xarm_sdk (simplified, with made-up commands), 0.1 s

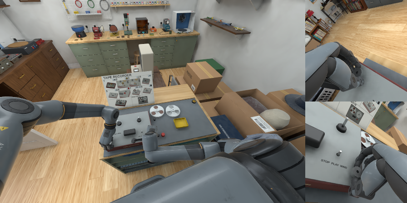R 401 -107 67, 0 0 -100, 89 -45 0, 11, tips 18 26 108, 26 64 109, 6 44 75, -13 41 66. L 438 158 84, 0 0 -100, 81 -58 0, 20, tips 16 -28 124, 25 -65 125, 6 -62 125, -14 -60 121. Base. Head -19 49. Camera 123 -26 754, 62 -22 -75, -33 -94 0
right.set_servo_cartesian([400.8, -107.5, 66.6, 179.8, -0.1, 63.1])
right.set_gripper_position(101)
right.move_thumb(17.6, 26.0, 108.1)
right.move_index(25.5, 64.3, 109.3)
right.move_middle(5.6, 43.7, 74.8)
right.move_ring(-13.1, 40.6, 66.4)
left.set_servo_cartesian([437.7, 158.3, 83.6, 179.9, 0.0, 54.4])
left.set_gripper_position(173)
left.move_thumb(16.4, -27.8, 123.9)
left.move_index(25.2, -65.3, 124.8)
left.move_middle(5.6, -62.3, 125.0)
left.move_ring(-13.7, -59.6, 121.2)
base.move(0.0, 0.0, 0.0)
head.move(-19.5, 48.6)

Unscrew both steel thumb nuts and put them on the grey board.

right.set_servo_cartesian([401.1, -107.6, 66.3, 179.8, -0.1, 67.6])
right.set_gripper_position(0)
right.move_thumb(17.6, 30.0, 106.1)
right.move_index(24.5, 58.3, 106.3)
right.move_middle(5.6, 43.7, 71.8)
right.move_ring(-13.1, 40.6, 63.4)
left.set_servo_cartesian([439.1, 158.9, 82.4, 179.9, 0.0, 58.9])
left.set_gripper_position(19)
left.move_thumb(18.4, -43.8, 118.9)
left.move_index(24.2, -57.3, 122.7)
left.move_middle(5.6, -58.3, 123.0)
left.move_ring(-14.1, -58.8, 121.1)
